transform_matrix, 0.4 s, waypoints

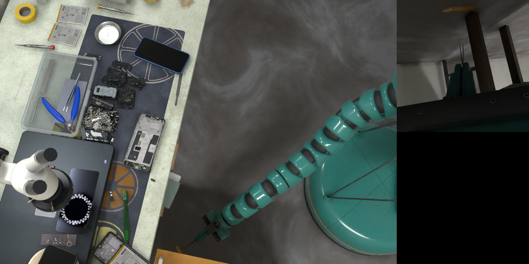R 685 364 187, 60 57 -56, -69 73 0, 1. Camera 670 532 1913, 6 -33 -94, -98 -20 1
matrix: -0.403 -0.688 0.604 0.685 -0.384 0.726 0.570 0.364 -0.831 -0.002 -0.557 0.187; gripper: 0.001

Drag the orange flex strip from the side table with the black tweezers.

matrix: -0.403 -0.688 0.604 0.685 -0.384 0.726 0.571 0.364 -0.831 -0.002 -0.556 0.122; gripper: 0.004
